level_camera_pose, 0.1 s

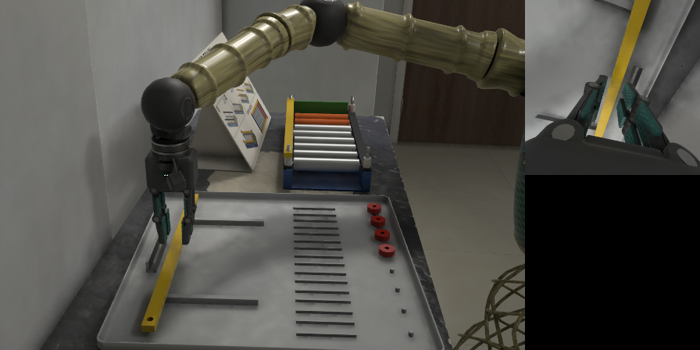R -151 508 891, 0 100 0, -100 0 5, 28. Base. Camera 1335, 0 41 91, 100 -1 0
R462627473500600500400500505028 B500500500

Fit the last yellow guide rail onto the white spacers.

R462628473
